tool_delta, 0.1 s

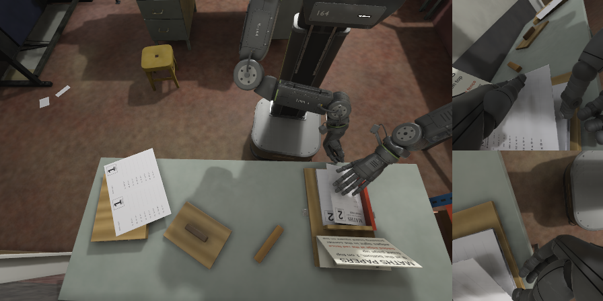R 367 712 279, 42 39 -82, -18 92 34, 15, tips 13 26 105, 17 53 106, 4 54 106, -11 53 102, -23 55 91. L 388 708 220, -9 99 -6, 80 11 59, 25, tips 47 -87 63, 22 -121 81, 4 -128 86, -15 -122 82, -33 -103 71. Base. Camera 1484, -4 91 41, 100 4 0

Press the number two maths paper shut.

R506502483505500500499t500501500i500500500m500499499r500500500l500500500 L495505538494500500501t501500500i500500501r499500500l500500500 B500500500
